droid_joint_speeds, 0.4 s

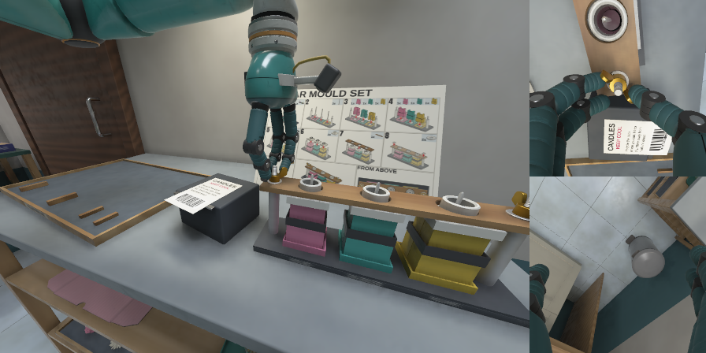R joints 98 99 -54 118 119 -107 -16, 331 -336 316, 0 0 -100, 42 91 0, 126, tips 0 -75 146, 12 74 147, -12 74 147. L joints 79 73 -58 123 -86 92 -105, 386 219 133, 0 -1 -100, -99 -14 0, 19, tips 0 19 146, 12 -19 147, -12 -15 146. Torso joints 473. Base. Head 40 22. Camera 179 59 222, 71 60 -37, 64 -76 0

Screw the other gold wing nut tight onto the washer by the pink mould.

[0.00, 0.00, 0.00, 0.00, 0.00, 0.00, 0.00, 0.00, 0.000, 0.000, 0.000, 0.000, 0.000, 0.000, 0.000, 0.000, 0.000, -0.01, 0.00, 0.00, 0.01, -0.01, -0.01, -0.06, 0.97, 0.000, 0.000, 0.000, 0.000, 0.000, 0.000, 0.000, 0.000, 0.000, 0.000, 0.000, 0.000, 0.000, 0.00, 0.00]
